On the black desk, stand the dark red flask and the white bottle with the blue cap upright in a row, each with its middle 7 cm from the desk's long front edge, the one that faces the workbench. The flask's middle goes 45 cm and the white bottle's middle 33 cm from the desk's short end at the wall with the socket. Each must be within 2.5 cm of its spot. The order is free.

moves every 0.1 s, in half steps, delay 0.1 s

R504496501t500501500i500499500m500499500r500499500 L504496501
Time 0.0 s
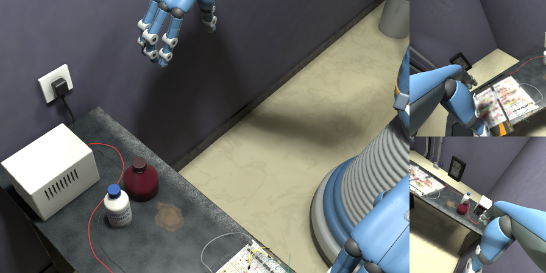C553 R496688469500600500432500427154t526483696i537667699m507668700r478668694e578547454 L572678318500600500568500573154t526517696i537333699m507332700r478331694e693555336

R500500490500504500500t500509502i500491501m500491500r500491500
R494504474498510500500t500511502i500487501m500488500r500488500
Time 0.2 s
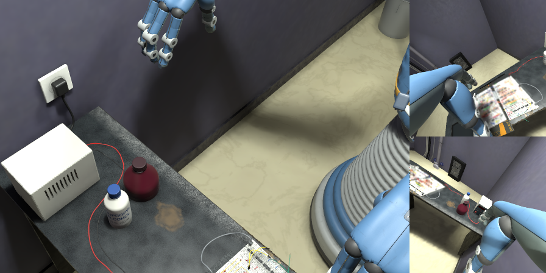C553 R496688468500600500431500427153t526485697i537664699m507665700r478666694e578547454 L572678318500600500568500573154t526517696i537333699m507332700r478331694e693555336

R486512449498520500500t500516501i500486501m500488500r500488500
R480518431496530501500t500512500i500488500m500488500r500488500
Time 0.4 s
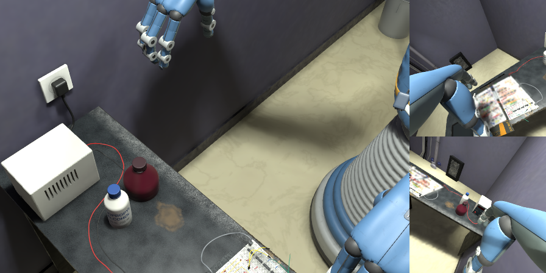C553 R494689465501600499427500431134t527495698i537653700m507656700r478657694e579548451 L572678318500600500568500573154t526517696i537333699m507332700r478331694e693555336

R477520418496536501500t500510500i500496500m500488500r500488500
R477518418496540501500t500504500i500496500m500495500r500495500
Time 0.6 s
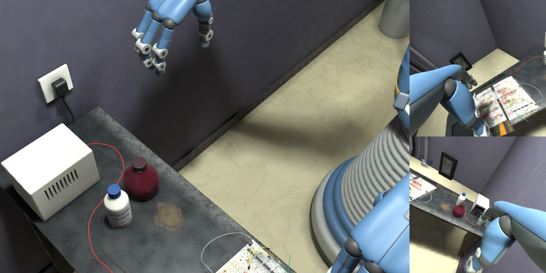C553 R492692457501600497420499440120t527502698i537647700m507649700r478649694e581550446 L572678318500600500568500573154t526517696i537333699m507332700r478331694e693555336

R478518421494542501500t500503500i500497500m500496500r500496500
R479518425493542502500t500505500i500496500m500499500
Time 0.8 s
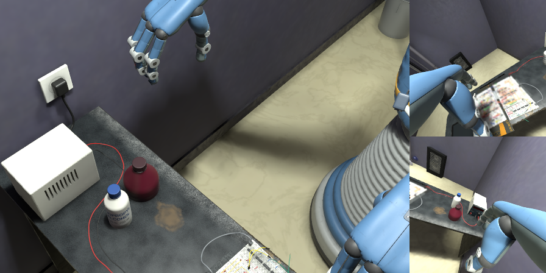C553 R489694449502600496412500452117t527504698i537646700m507647700r478647694e584552441 L572678318500600500568500573154t526517696i537333699m507332700r478331694e693555336

R480516429493542502500t500501500m500498500
R480516431493542502500t500505500i500497500m500498500e526536445
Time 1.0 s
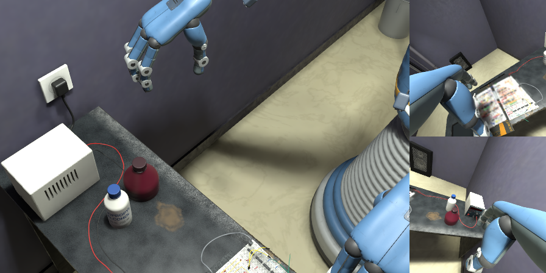C553 R487696443501600494406499465112t527507698i537644700m507646700r478645694e587554436 L572678318500600500568500573154t526517696i537333699m507332700r478331694e693555336

R482514432493542502500t500499500i500499500m500499500
R482514432493542502500i500501500
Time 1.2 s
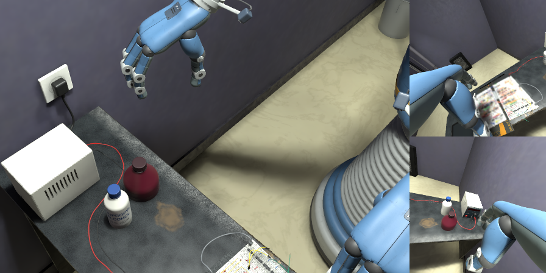C553 R485698436500600492402498478110t527508698i537643700m507644700r478645694e590556432 L572678318500600500568500573154t526517696i537333699m507332700r478331694e693555336

R482514432493542502500i500501500
R482516432493542502500
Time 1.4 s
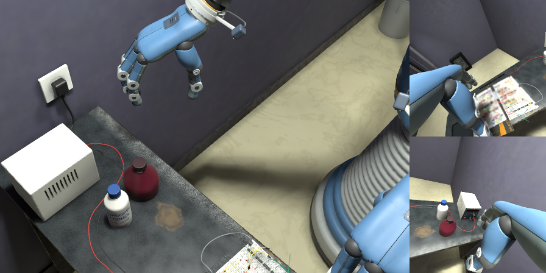C553 R483699430499599490400498492112t527506698i537644700m507644700r478645694e591557430 L572678318500600500568500573154t526517696i537333699m507332700r478331694e693555336

R480516431496540501500
R480516429496540501500 L502498500
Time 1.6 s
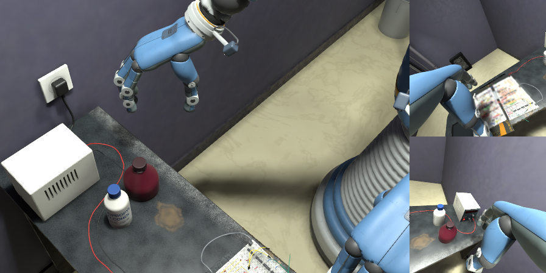C553 R481702424498599489400498506112t527506698i537644700m507644700r478645694e591557429 L572678318500600500568500573154t526517696i537333699m507332700r478331694e693555336

R477516424493540502500
R478518421491540502500
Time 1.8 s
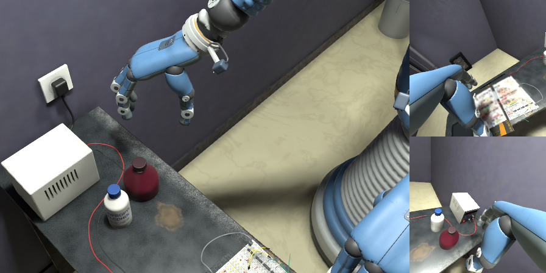C553 R478703417496599488402499520112t527506698i537644700m507644700r478645694e589558430 L572678318500600500568500573154t526517696i537333699m507332700r478331694e692555336

R478520421492538500500
R480518423494534501500e458550496
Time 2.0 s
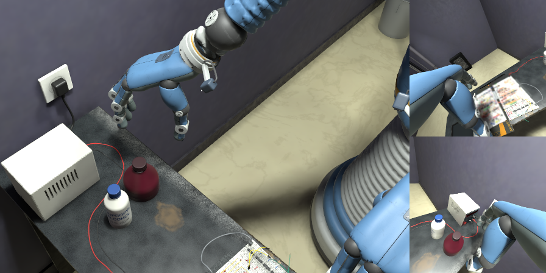C553 R476706409494599486406499533112t527506698i537644700m507644700r478645694e587561430 L572678318500600500568500573154t526517696i537333699m507332700r478331694e692555336

R483516434496526501500e463552493
R486510447495518503500
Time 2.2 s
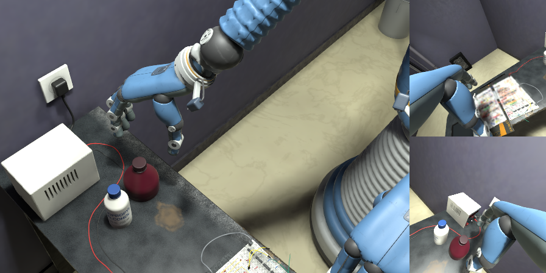C553 R474708402493599486410500543112t527506698i537644700m507644700r478645694e584565429 L572678318500600500568500573154t526517696i537333699m507332700r478331694e693555336

R492504467496510501500
R497500485
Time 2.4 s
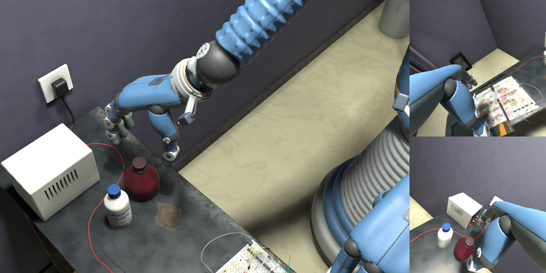C553 R472709398492599486412500547112t527506698i537644700m507644700r478645694e583568428 L572678318500600500568500573154t526517696i537333699m507332700r478331694e692555336

hold
hold
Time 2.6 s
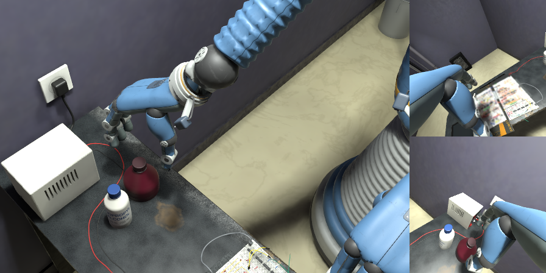C553 R472709398492599485412500547112t527506698i537644700m507644700r478645694e582568429 L572678318500600500568500573154t526517696i537333699m507332700r478331694e693555336

hold
hold
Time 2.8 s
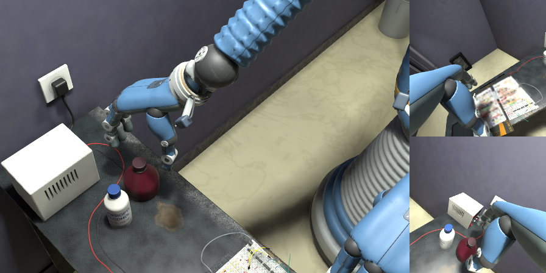C553 R472709398492599485412500547112t527506698i537644700m507644700r478645694e582568428 L572678318500600500568500573154t526517696i537333699m507332700r478331694e693555336

hold
R504494499
R504492499
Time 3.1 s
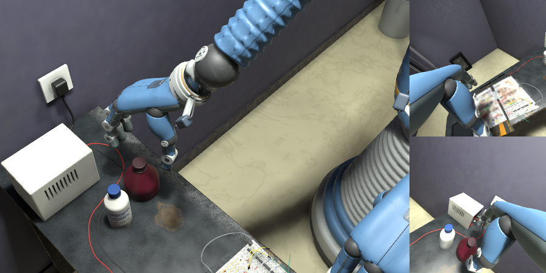C553 R472709398492599485412500547112t527506698i537644700m507644700r478645694e582568428 L572678318500600500568500573154t526517696i537333699m507332700r478331694e693555336

hold
hold
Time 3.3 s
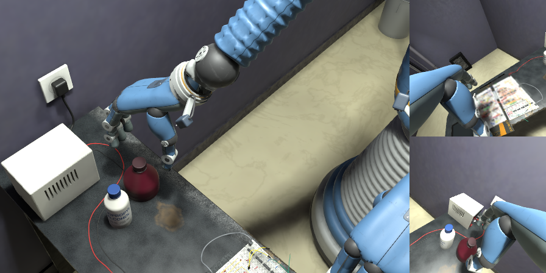C553 R472709398492599485412500547112t527506698i537644700m507644700r478645694e583567428 L572678318500600500568500573154t526517696i537333699m507332700r478331694e693555336

R504494501
hold
hold
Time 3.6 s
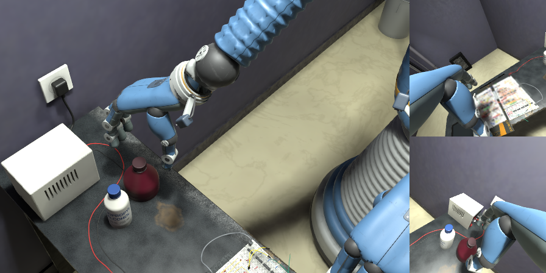C553 R472708398492599485412500547112t527506698i537644700m507644700r478645694e583567429 L572678318500600500568500573154t526517696i537333699m507332700r478331694e693555336

R501512496t500502500i500497500m500497500r500497500
R498530491t500503500i500496500m500495500r500495500
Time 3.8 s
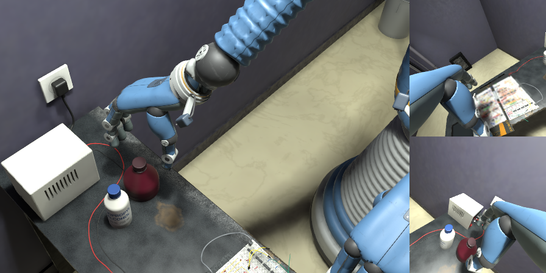C553 R472709398492599485412500547112t527506698i537643700m507644700r478645694e583568428 L572678318500600500568500573154t526517696i537333699m507332700r478331694e693555336

R495558486500500502500t500503500i500496500m500495500r500495500
R491574486t500503500i500496500m500495500r500495500
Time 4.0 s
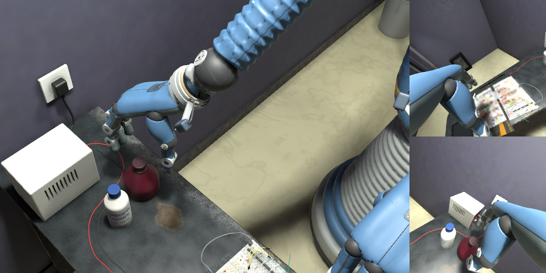C553 R472714396492599485412500547106t527508698i537640700m507640700r478641694e581572427 L572678318500600500568500573154t526517696i537333699m507332700r478331694e693555336

R493586488t500503500i500496500
R494584490t500503500
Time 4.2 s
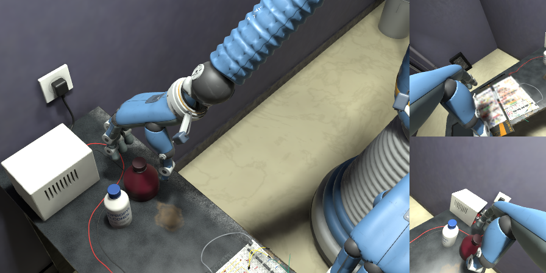C553 R470722395492599485412500547102t527510698i537638700m507638700r478638694e580579424 L572678318500600500568500573154t526517696i537333699m507332700r478331694e692555336

R499574496t500499500i501500500e480584479
R502560499t500503500i500498500m500498500r500494500e483572486
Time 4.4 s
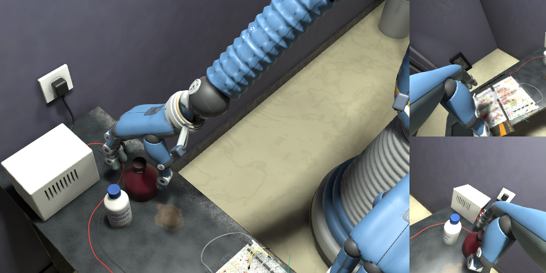C553 R470730394493599485412501547100t527511698i537637700m507637700r478638694e578586422 L572678318500600500568500573154t526517696i537333699m507332700r478331694e693555336

R502544499t500502500i500497500m500497500r500497500
R504532501t500504500i500495500m500495500r500495500
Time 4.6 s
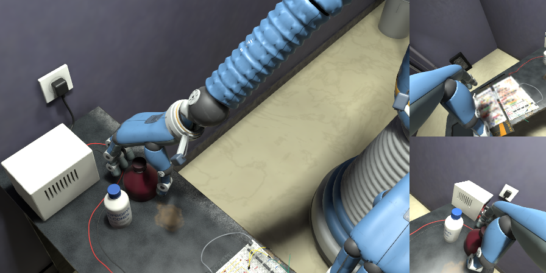C553 R470735394492599485412500547098t527512698i537636700m507636700r478634694e578590421 L572678318500600500568500573154t526517696i537333699m507332700r478331694e693555336

R502516500t500504500i500495500m500495500r500495500
R502502500500502502500i500495500m500495500
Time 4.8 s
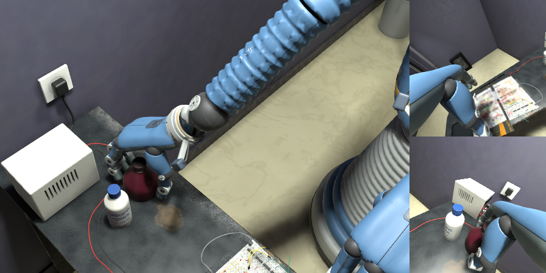C553 R470738394492598485412500547093t527514698i537632700m507633700r478632694e578593420 L572678318500600500568500573154t526517696i537333699m507332700r478331694e693555336

Rt500504500i500495500m500495500r500495500
Rt500504500i500495500m500495500r500495500
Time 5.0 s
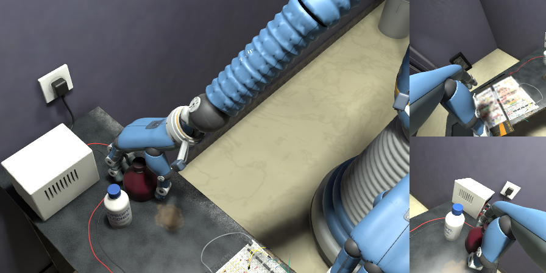C553 R470738394491598484412500548088t527516698i537629700m507630700r478629694e578593420 L572678318500600500568500573154t526517696i537333699m507332700r478331694e693555336

Rt500504500i500495500m500495500r500495500
Rt500504500i500495500m500495500r500495500
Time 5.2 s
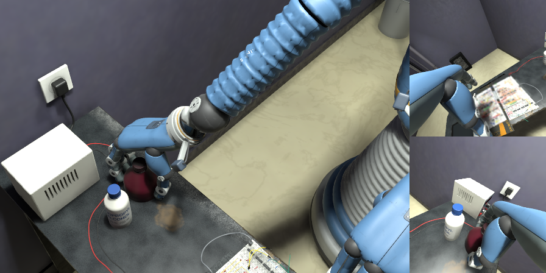C553 R470738394491598484412500548083t527518698i537626700m507627700r478626694e578593419 L572678318500600500568500573154t526517696i537333699m507332700r478331694e693555336

Rt500499500i500495500m500500499r500495500
R504496501t499501500i500499500m500499500
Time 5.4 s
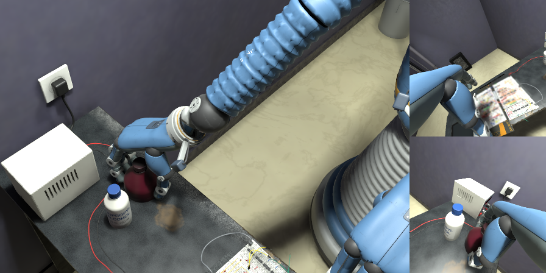C553 R470738394491598484412500548082t527518698i537624700m507626700r478623694e578593419 L572678318500600500568500573154t526517696i537333699m507332700r478331694e693555336

Rt500506500i500498500m500498500
Rt500511499i500496499m500497499
Rt501513499i500494499m500496499
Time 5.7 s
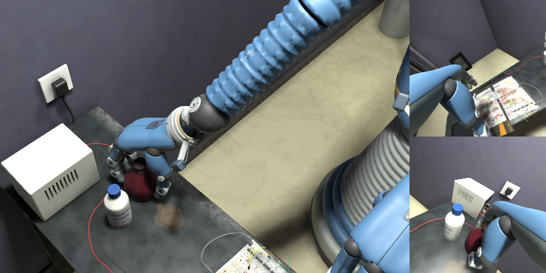C553 R470738394491598484412500548081t527518698i537624700m507626700r478621694e578593419 L572678318500600500568500573154t526517696i537333699m507332700r478331694e693555336

R504494501t500512499
R506478499t500513499i500492499m500494499r500498500
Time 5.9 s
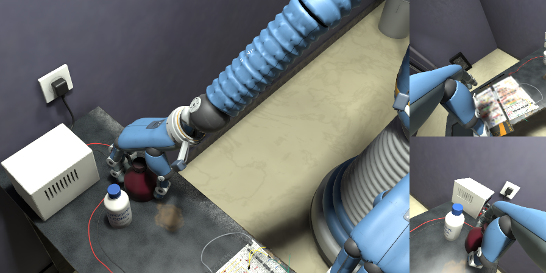C553 R470738394491598485412500548079t527520698i537624700m507626699r478621694e578593419 L572678318500600500568500573154t526517696i537333699m507332700r478331694e693555336

R512462495t500512499
R534450479
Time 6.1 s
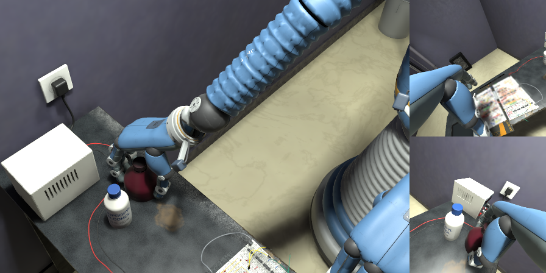C553 R470736394491598484412500548079t527520698i537624700m507626699r478620694e579591419 L572678318500600500568500573154t526517696i537333699m507332700r478331694e693555336

R560452463
R587466449
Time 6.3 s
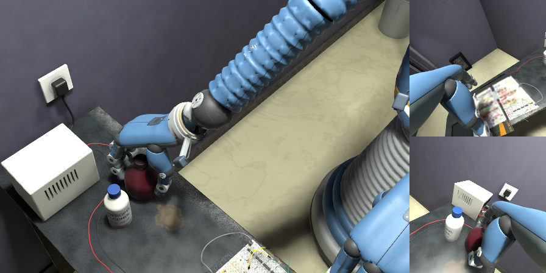C553 R473732392491598484412500547079t527520698i537624699m507626699r478619694e584586418 L572678318500600500568500573154t526517696i537333699m507332700r478331694e693555336

R597480441e551488469
R599494440502498499500e549498469
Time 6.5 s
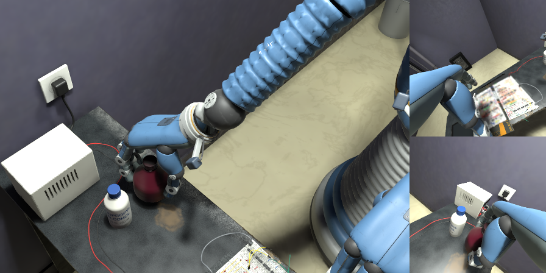C553 R481729387491598484412499548079t527520698i537624699m507626699r478619694e591584414 L572678318500600500568500573154t526517696i537333699m507332700r478331694e693555336

R594500445e544504472
R584508450
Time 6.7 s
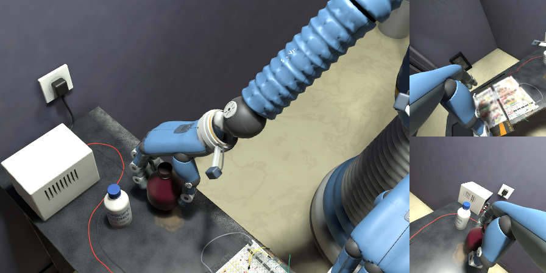C553 R490729382490598484412499547079t527520698i537623699m507626699r478619694e597583410 L572678318500600500568500573154t526517696i537333699m507332700r478331694e692555336

R570512459
R550518471e502520492
